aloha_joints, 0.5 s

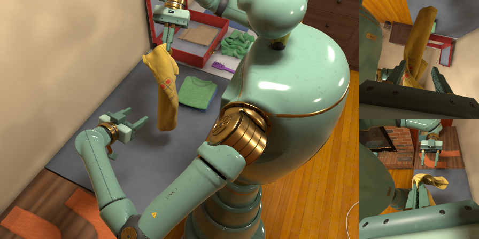R joints 77 34 -49 114 139 -100 6, 363 -31 1315, -13 69 -71, 97 23 4, 3. L joints 37 57 -42 106 150 -76 -53, 386 149 1149, -11 -93 -34, 99 -11 0, 61. Torso joints 469. Base. Camera 0 624 1862, 27 -57 -78, -90 -44 1
[0.646, 0.990, -0.736, 1.852, 2.615, -1.327, -0.919, 0.55, 1.350, 0.592, -0.855, 1.982, 2.431, -1.738, 0.109, 0.03, 0.469, 0.000, 0.000, 0.000]

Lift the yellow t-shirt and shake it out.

[0.755, 0.891, -0.793, 1.739, 2.684, -1.496, -0.883, 0.55, 1.430, 0.521, -0.927, 1.922, 2.576, -1.886, 0.009, 0.04, 0.469, 0.000, 0.000, 0.000]
